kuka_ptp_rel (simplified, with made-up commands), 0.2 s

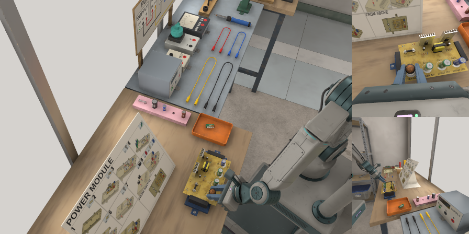R joints -76 16 4 130 109 -41 126, 265 398 73, 63 14 -76, 22 -97 0, 23. Torso joints 386. Camera 115 844 1140, 35 -46 -82, -76 -65 5

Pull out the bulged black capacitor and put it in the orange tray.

PTP_REL {A1 0.31, A2 -1.13, A3 0.40, A4 -0.37, A5 1.70, A6 -0.61, A7 -2.16}
GRIP(0.0)
